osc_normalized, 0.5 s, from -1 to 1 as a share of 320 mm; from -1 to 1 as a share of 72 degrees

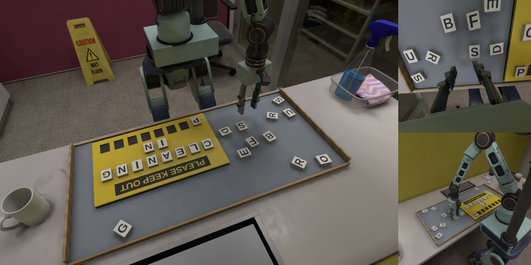R 364 175 840, 0 0 -100, 17 -98 0, 49. Base. Camera 904 -190 1400, -64 20 -74, 33 94 -4

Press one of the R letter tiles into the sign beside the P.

[0.070, 0.273, -0.035, -0.001, 0.001, -0.509, 0.29, 0.000, 0.000, 0.000]
